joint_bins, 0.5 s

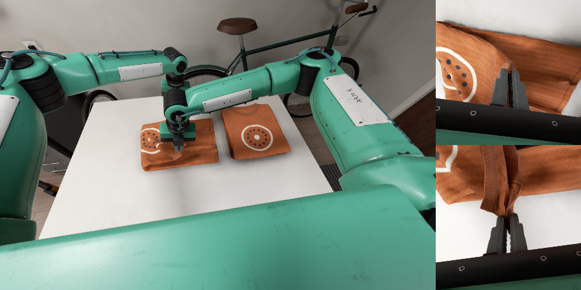R joints 88 12 -100 105 -95 71 94, 466 87 144, 0 17 -98, 0 -98 -17, 6. L joints 94 15 -109 71 94 -83 -124, 694 93 147, 0 17 -98, 1 -98 -17, 4. Torso joints 669. Base. Head -9 56. Camera 127 -10 647, 55 -8 -83, -15 -99 0

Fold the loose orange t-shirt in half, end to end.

129 128 128 128 129 128 128 9 114 131 153 127 107 111 128 0 127 128 128 128 128 128
